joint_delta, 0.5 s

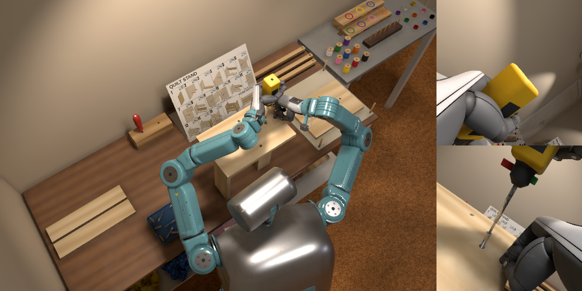R joints 119 48 -38 110 -89 97 -133, 481 -179 1186, 16 32 -93, 90 33 27, 0, tips 21 44 80, 17 48 124, 6 44 74. L joints 132 3 -55 91 -132 62 -33, 476 -178 1369, 10 -99 5, -100 -10 2, 0, tips 16 -37 120, 22 -52 122, 5 -40 117. Torso joints 146. Base. Camera -243 285 2397, 48 -16 -86, -34 -94 -2

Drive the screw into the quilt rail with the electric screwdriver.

R488503495508501499498500t500501500i499508501m500500500 L506506483503502489517500t499480493i498520490m500506496 T498 B500500500
